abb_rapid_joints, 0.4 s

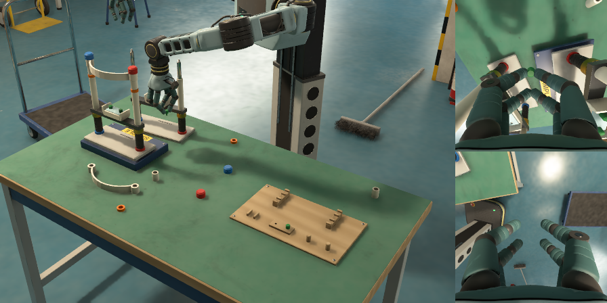R joints 115 84 -107 91 92 -97 80, 429 -500 1050, 0 0 -100, 29 -96 0, 29, tips 18 -23 131, 19 23 131, -19 23 131, -19 -22 131. L joints 93 18 -110 83 -85 71 77, 493 49 899, -1 1 -100, 98 22 -1, 7, tips 18 11 130, 19 -12 130, -19 -5 128, -19 6 128. Torso joints 727. Base. Camera 1123 1674 1787, -41 -75 -52, -88 48 0
T_ROB_R: MoveAbsJ [115.0,84.3,-107.2,91.2,92.5,-97.5,80.1], vmax, fine, tool0;
T_ROB_R: g_MoveTo 29.4;
T_ROB_R: Set_thumb [18.3,-23.1,131.3];
T_ROB_R: Set_index [18.6,22.5,130.8];
T_ROB_R: Set_middle [-18.6,22.7,131.0];
T_ROB_R: Set_ring [-18.6,-22.4,130.7];
T_ROB_L: MoveAbsJ [92.6,18.0,-110.5,83.0,-84.7,71.2,76.5], vmax, fine, tool0;
T_ROB_L: g_MoveTo 7.1;
T_ROB_L: Set_thumb [18.1,11.0,129.9];
T_ROB_L: Set_index [18.6,-12.3,130.5];
T_ROB_L: Set_middle [-18.6,-5.4,127.7];
T_ROB_L: Set_ring [-18.6,6.0,127.7];
Set_torso [727.3];
Set_base [0.0,0.0,0.0];

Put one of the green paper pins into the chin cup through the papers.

T_ROB_R: MoveAbsJ [115.1,84.3,-107.2,91.4,92.6,-97.6,80.2], vmax, fine, tool0;
T_ROB_R: g_MoveTo 29.6;
T_ROB_R: Set_index [18.6,22.6,130.8];
T_ROB_R: Set_middle [-18.6,23.0,131.0];
T_ROB_R: Set_ring [-18.6,-22.7,130.8];
T_ROB_L: MoveAbsJ [92.7,-0.2,-106.3,74.0,-82.7,74.9,85.7], vmax, fine, tool0;
T_ROB_L: g_MoveTo 0.0;
T_ROB_L: Set_thumb [18.2,0.1,125.3];
T_ROB_L: Set_index [18.6,5.7,122.4];
T_ROB_L: Set_middle [-18.6,4.5,122.5];
T_ROB_L: Set_ring [-18.6,-4.0,122.9];
Set_base [0.1,0.2,0.0];
